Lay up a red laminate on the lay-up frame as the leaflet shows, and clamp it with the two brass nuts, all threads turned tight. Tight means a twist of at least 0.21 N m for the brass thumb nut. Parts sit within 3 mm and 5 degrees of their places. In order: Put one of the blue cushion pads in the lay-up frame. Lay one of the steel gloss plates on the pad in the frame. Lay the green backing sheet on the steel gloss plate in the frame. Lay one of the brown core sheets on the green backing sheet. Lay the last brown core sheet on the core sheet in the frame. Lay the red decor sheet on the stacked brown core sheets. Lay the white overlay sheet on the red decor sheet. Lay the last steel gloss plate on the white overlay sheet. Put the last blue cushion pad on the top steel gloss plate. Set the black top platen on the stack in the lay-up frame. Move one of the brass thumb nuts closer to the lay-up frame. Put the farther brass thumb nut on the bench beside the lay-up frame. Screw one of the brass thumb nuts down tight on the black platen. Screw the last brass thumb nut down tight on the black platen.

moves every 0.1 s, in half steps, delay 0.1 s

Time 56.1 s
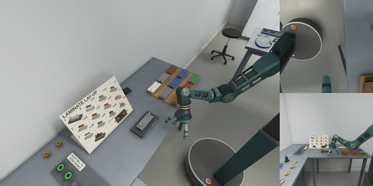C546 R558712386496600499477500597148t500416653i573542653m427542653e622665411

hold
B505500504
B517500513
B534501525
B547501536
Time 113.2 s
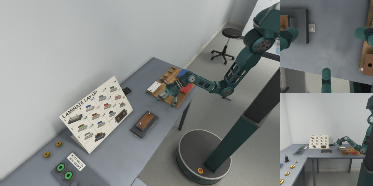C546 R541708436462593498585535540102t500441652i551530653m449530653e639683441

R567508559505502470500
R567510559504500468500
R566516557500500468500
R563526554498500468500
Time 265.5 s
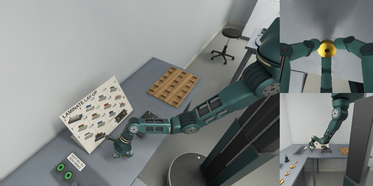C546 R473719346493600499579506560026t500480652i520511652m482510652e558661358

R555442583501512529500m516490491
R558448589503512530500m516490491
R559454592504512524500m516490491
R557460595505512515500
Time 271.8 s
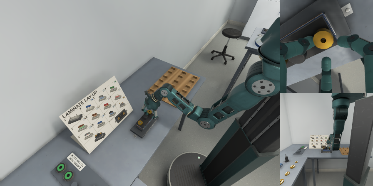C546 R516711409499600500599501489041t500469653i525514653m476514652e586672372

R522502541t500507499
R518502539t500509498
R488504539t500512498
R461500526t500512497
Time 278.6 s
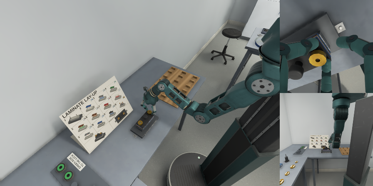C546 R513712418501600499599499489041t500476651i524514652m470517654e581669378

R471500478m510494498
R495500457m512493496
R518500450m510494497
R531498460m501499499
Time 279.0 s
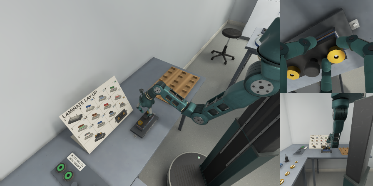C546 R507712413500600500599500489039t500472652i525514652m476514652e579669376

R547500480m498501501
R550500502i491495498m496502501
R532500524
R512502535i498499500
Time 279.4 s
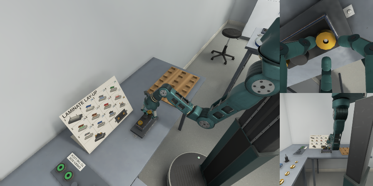C546 R516712409499600500599501489040t500470653i526515652m477513652e586672372

R517504541
R527504537t500508498i501501500
R503502537t500511497
R468502534t500513497
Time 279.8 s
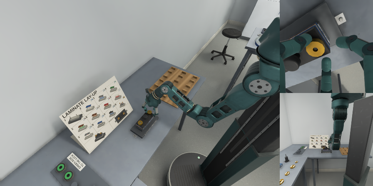C546 R518712415499600500599501489044t500464654i524514652m476514652e586672374

R454498510
R460500485t500499500
R458500481t500496501
R456500492m507496499
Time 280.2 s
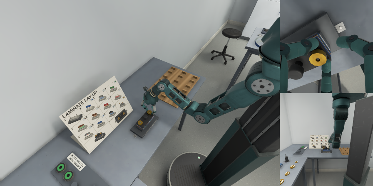C546 R513712418501600499599499489041t500476651i524514652m470517653e581669378

R473500479m510494498
R498500457m512493497
R518500450m510494497
R530498462m501499500
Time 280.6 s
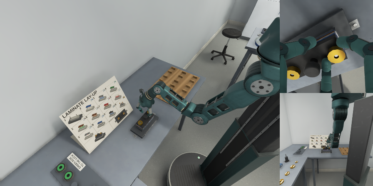C546 R507712413500600500599500489040t500472652i525514652m476514652e579669376

R546500479i494496499m498501501
R551500500i491495498m496502501
R532500524i493496498
R512502535i498499500
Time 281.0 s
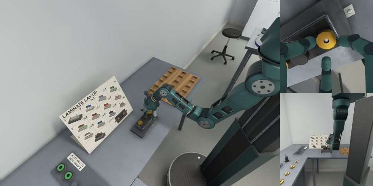C546 R516712409500600500599500489040t500471653i526515653m477513652e586672372

R517502541t500506499i501500500
R526502539t500508498
R502502539t500511497
R468502534t500513497
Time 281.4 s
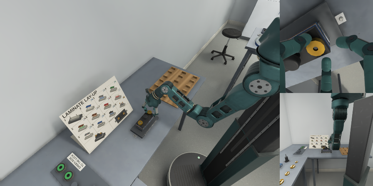C546 R517712415499600500599501489045t500463654i524514652m475514652e586672374

R454498510t500508498
R462500486t500499500
R459500482t500496501
R456500492m507496499
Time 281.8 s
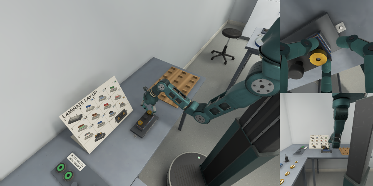C546 R513712418501600499599499489041t500476651i524514652m470518653e581669378

R471500478m510494498
R495500457m513493497
R518500450
R527498463m501500500
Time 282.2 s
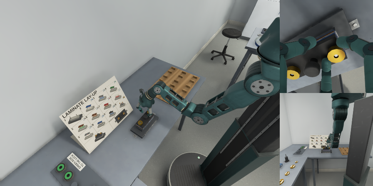C546 R507712413500600500599500489039t500472652i525514652m476514652e579669376

R530502490m498501501
R522500518i490494498m497502501
R508498526i491495498
Ri497498499
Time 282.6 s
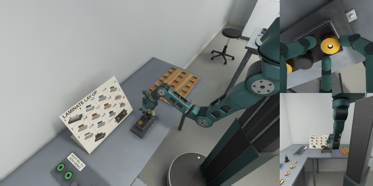C546 R512712411500600500599500489040t500472652i526515653m477513652e583671374

Ri501500500
hold
R502500501500496500500t500502500i499499501m503498500
R503500499500474500500t500505500i497498500m505497500
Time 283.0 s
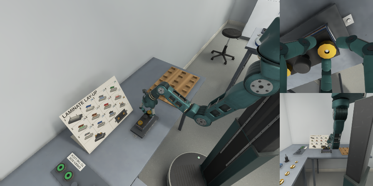C546 R512712413500600500599500489039t500472652i524514652m476514653e583671375

R501500498500448500500i496498500
R499500502500434500500t500505500i495497500m505497500
R498500503500436500500t500505500m505497500
R499502502500460500500t500505500i501500500m502499500
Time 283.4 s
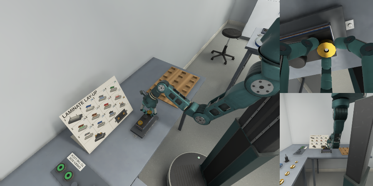C546 R512712413500600500598500519029t500477652i521512653m481511653e581669378

Rt500505498i494496497m508495496
R503500499500498500500t500514493i481489489m521488487
R503500499500502500500t500522487i471483480m532482477
R502500501500510500500t500525486i470483479m533481476
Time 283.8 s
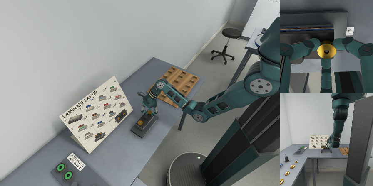C546 R512712413500600500593500536025t500479652i518510652m481511653e579669380

R502498501500522500500t500524486
R503498499500538500500t500523487
R503498499500548500500
R503498499500554500500i471484480
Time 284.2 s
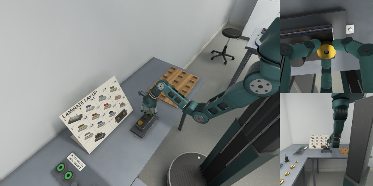C546 R512713413500600500597500522023t500481651i517510651m482511652e581669378

R501498498500552500500
R501498498502536501500
hold
Ri471485481
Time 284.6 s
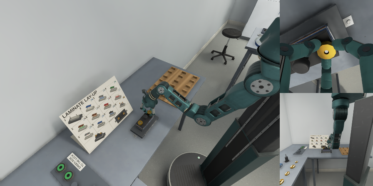C546 R512713413500600500600500491023t500481651i517510651m481511652e582671375

Ri471485481
R501498498500504500500i471485481
R501498498500516500500i471485481
R501498498500530500500i471485481
R501498498499536502500i471485481
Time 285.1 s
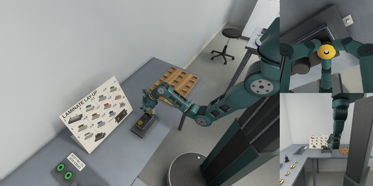C546 R512713413500600500599500486023t500481651i517510651m481511652e583671375

R501498498499534502500i471486481
R501498498500524500500i471486481
Ri471486481
R499498497i471486481
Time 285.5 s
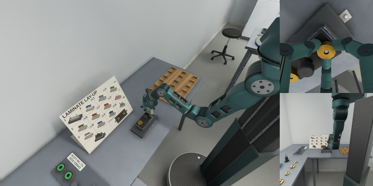C546 R512713414500600500594500467023t500481651i516510651m481511652e583671373

Ri471486481
Rt500517491i477489487m526485484
Rt500506498i492496497m510495496
Rt500499500i501500500m500500501
Rt500499500m499500500
Rt500498499i501501499m499501499
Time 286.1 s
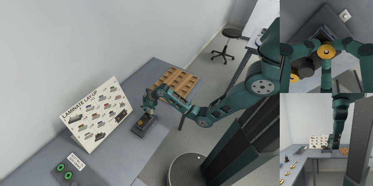C546 R512712414500600500594500466027t500479652i518511652m480512653e583671373

Rt500498499i501501499m499501499
Rt500497499i502501499m497502499
Rt500498500m498501500
hold
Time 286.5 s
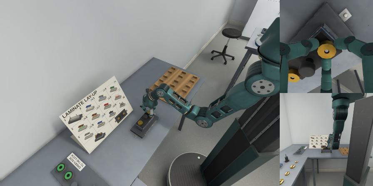C546 R512712413500600500594500465032t500476651i521512651m478513652e583671373

R500500500500498500500
R500500500500492500500
R502500501500472500500
R502500501500450500500m499500500
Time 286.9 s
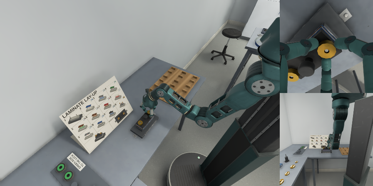C546 R512712413500600500595500469033t500476651i521512651m477513652e583671373

R500500500500438500500t500499501i501501501
R500500500500434500500t500498501
R500500500500432500500
R499498502500436500500i501501501
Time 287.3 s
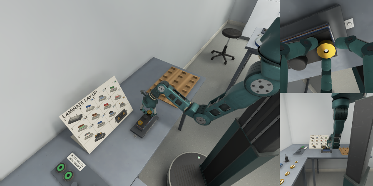C546 R513712413500600500599500513035t500475652i522513652m476514652e582670376

R499498502499458502500t500499501
hold
R500500500500498500500t500499500
R501500498i501500500
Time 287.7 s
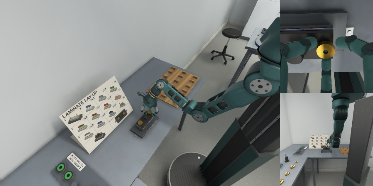C546 R512712413499600500593501537037t500473653i523513652m476514652e580669380

Rt500503500i498499500m502499500
Rt500505500i496498500m504498500
hold
Rt500505500i496498500m504498500
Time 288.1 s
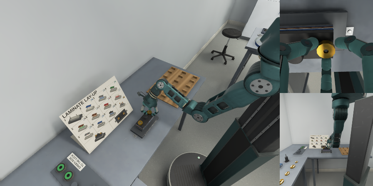C546 R512712413500600500593500537031t500477652i521512652m479512652e580669380

Rt500505500i496497500m504497500
Rt500499500i496497500m501500500
Rt500506497i493496496m507496496
Rt500516492i481489489m520489489
R500502500500502500500t500520490i477487485m524486486
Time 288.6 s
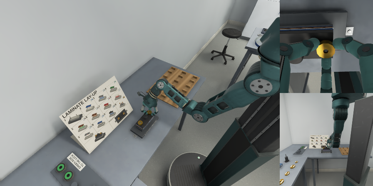C546 R512712413500600500593500537026t500478652i518510653m481511652e580669380

R500500500500510500500
R501498498500522500500m522487487
R498498499500538500500t500520490i477486485m524486485
R498498499500550500500t500523489i474485483m526484483
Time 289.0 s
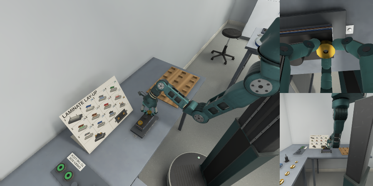C546 R513712413500600500596500527024t500479652i517510652m482510652e580669379

R498498499500554500500t500525486i472483480m529483480
R497498501502552501500t500527485i471483479m530482479
R497498501502536501500t500527485m529483479
Ri472483480
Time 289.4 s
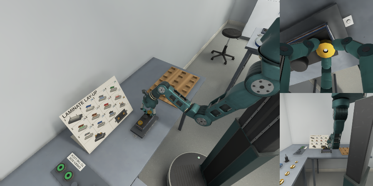C546 R513712413500600500600500493024t500479652i517510651m483510652e582671375

R498500503500506500500
Ri470482479
hold
R501498503500506500500
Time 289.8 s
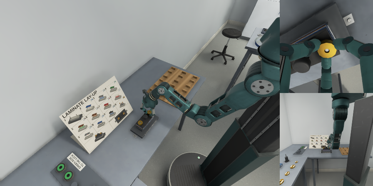C546 R512712413500600500599500490023t500481652i518511652m483510651e583671375

R501498503500516500500
R501498503500528500500
R501498503500534500500
R502500504500534500500
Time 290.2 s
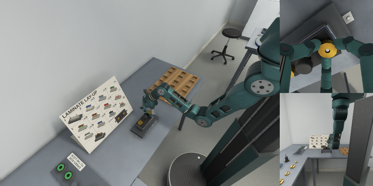C546 R512712413500600500598500478023t500481651i519511652m483510651e583671374

R503500502500524500500
Rt500523487i468480478
R505500503
hold
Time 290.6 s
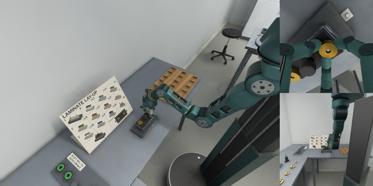C546 R512712413500600500594500467023t500482651i519511652m483510651e583671373

R502500501500500500500
Ri468480477m528484481
hold
hold
R503500502500508500500t500519489i472483481m525487484
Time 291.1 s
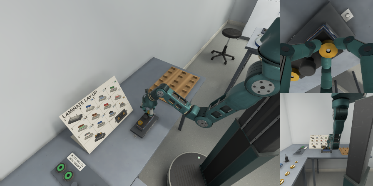C546 R512712413500600500595500469023t500482651i520511652m483510651e583671373

R505500503500510500500t500508496i487492494m511494495
R507500504t500499500i500500501m500500501
Rt500499500i501500500m499500500
Rt500499500i502501500m499500499
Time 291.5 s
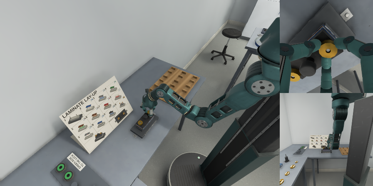C546 R512712413500600500594500466025t500480652i520511652m482510652e583671373

Rt500500499m499500499
Rt500497499i504502500m497502499
R502498501t500489500i508505500m491505500
R503482499t500480500i512507500m484509500
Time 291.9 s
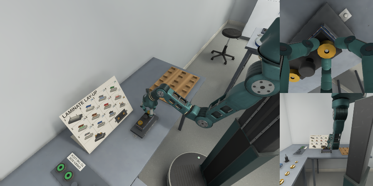C546 R512712413500600500594500465031t500477652i522513653m480512651e583671373

R501462498502500501500t500480501i515509500m483510501
R505440496505500510500
R512426491512500519500
R525420485515500525500
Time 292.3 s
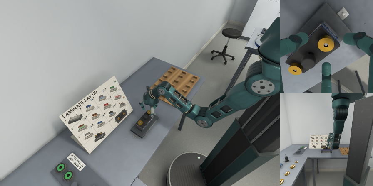C546 R513705413497600502593504464069t500456652i536521653m463521652e583671373

R534420478517498529500
R540422477517498529500
R538422479517500529500
R533428480516500528500
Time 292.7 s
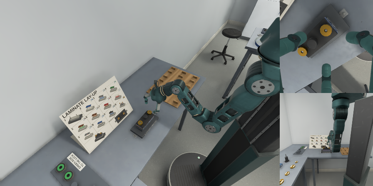C546 R518688410477596514591526467073t500455652i539523653m461523652e594675366

R530434481514500527500
R523450486511500521500
R517466491508500514500
R508484495506500506500
